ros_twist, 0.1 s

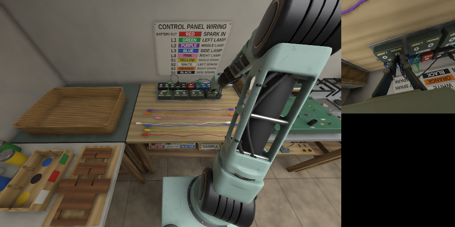R 630 -152 74, 60 -1 -80, 1 100 0, 13. Base. Camera -3 134 565, 65 0 -76, -1 -100 0

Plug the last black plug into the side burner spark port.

twist: {linear: {x: 0.000, y: 0.000, z: 0.000}, angular: {x: 0.00, y: 0.00, z: 0.00}}
gripper: {position: 0.000}
cmd_vel: {linear: {x: 0.000, y: 0.000}, angular: {z: 0.00}}
